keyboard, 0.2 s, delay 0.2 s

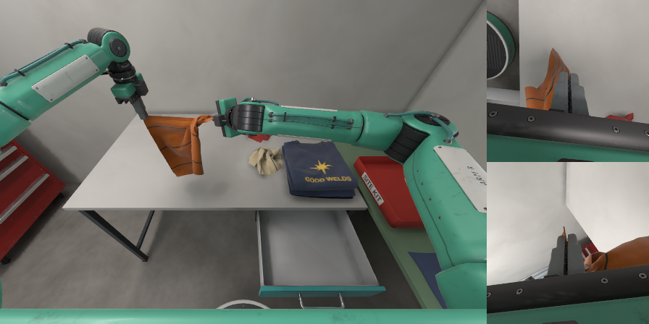R -97 333 549, -56 42 72, 18 90 -39, 2. L -345 324 549, 1 100 5, -1 -5 100, 2. Base. Head 0 45. Camera 1469, 0 71 70, 100 0 0

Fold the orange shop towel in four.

R> f2 w5 i5 q3 j2 x2 L> a4 f1 w6 k1 x2
